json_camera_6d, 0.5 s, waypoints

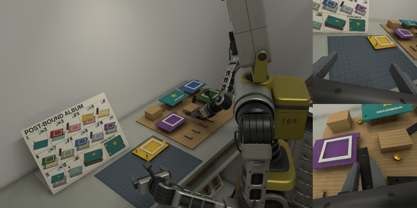R 204 53 1656, -57 29 77, 63 -44 64, 23. L -36 269 1211, -30 -11 95, 93 -25 26, 110. Base. Camera 973, -8 -85 -51
{"right": {"position": [0.204, 0.053, 1.656], "rotation": [-0.528, -0.847, -0.065, 0.632, -0.443, 0.635], "gripper": 0.023}, "left": {"position": [-0.036, 0.269, 1.211], "rotation": [-0.205, -0.964, -0.172, 0.933, -0.246, 0.263], "gripper": 0.110}, "base": [0.000, 0.000, 0.000]}

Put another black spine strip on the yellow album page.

{"right": {"position": [0.067, 0.117, 1.552], "rotation": [-0.521, -0.852, -0.052, 0.646, -0.433, 0.628], "gripper": 0.010}, "left": {"position": [-0.036, 0.269, 1.211], "rotation": [-0.205, -0.964, -0.172, 0.933, -0.246, 0.263], "gripper": 0.110}, "base": [0.000, 0.000, 0.000]}
